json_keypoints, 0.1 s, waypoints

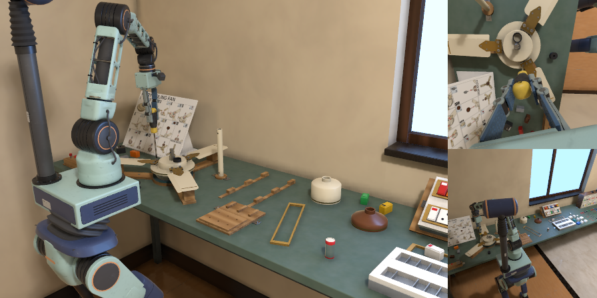R 431 232 261, 2 -1 -100, -96 -28 -2, 31. Base. Camera -651 -1167 689, 69 65 -31, 67 -74 -3
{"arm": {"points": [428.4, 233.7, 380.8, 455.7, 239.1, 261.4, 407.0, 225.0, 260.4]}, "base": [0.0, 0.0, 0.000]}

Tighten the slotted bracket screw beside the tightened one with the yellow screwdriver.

{"arm": {"points": [427.2, 231.3, 382.7, 448.2, 241.5, 263.1, 412.7, 219.6, 262.3]}}
